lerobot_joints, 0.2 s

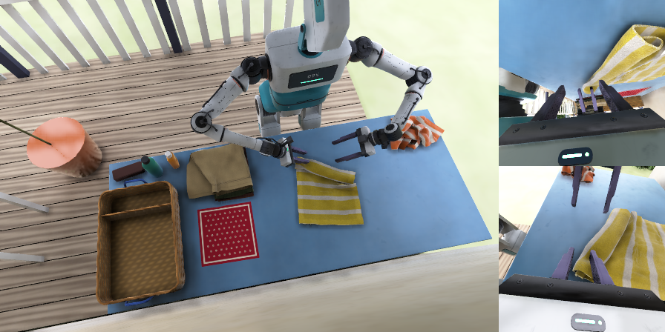R joints 76 58 -104 121 -80 27 -40, 367 -46 36, 7 76 -65, 100 -8 1, 40. L joints 58 60 -72 108 117 -59 -68, 386 102 70, -12 -76 -64, 99 -17 1, 85. Torso joints 329. Base. Camera 850 -400 1296, -37 6 -93, 22 98 -3
{"right_j1.pos": 75.5, "right_j2.pos": 58.3, "right_j3.pos": -104.2, "right_j4.pos": 121.1, "right_j5.pos": -80.5, "right_j6.pos": 27.0, "right_j7.pos": -39.9, "right_grip.pos": 31, "left_j1.pos": 57.6, "left_j2.pos": 59.9, "left_j3.pos": -71.6, "left_j4.pos": 108.2, "left_j5.pos": 117.2, "left_j6.pos": -59.1, "left_j7.pos": -68.1, "left_grip.pos": 66, "t1.pos": 329.5, "forward.pos": 0.0, "left.pos": 0.0, "turn_left.pos": 0.0}

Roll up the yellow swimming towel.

{"right_j1.pos": 75.6, "right_j2.pos": 58.4, "right_j3.pos": -104.2, "right_j4.pos": 121.2, "right_j5.pos": -80.4, "right_j6.pos": 27.1, "right_j7.pos": -39.9, "right_grip.pos": 31, "left_j1.pos": 61.9, "left_j2.pos": 52.2, "left_j3.pos": -72.0, "left_j4.pos": 95.6, "left_j5.pos": 120.4, "left_j6.pos": -67.8, "left_j7.pos": -75.0, "left_grip.pos": 73, "t1.pos": 328.8, "forward.pos": 0.0, "left.pos": -0.1, "turn_left.pos": 0.0}
